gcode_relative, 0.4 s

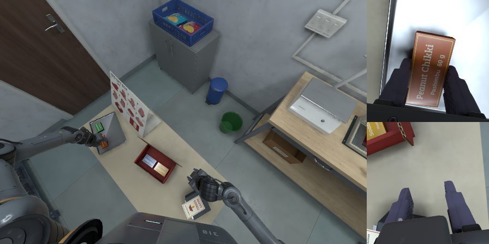R 196 -50 162, 19 28 -94, 83 -56 0, 45. L 315 619 31, 8 7 -99, 65 -76 0, 44. Base. Head 9 69. Camera 215 8 916, 36 5 -93, 15 -99 0

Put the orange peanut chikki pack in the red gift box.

T2 G91 G1 X-2.3 Y-51.9 Z50.1 A-0.5 B-0.1 C2.4 S41.8
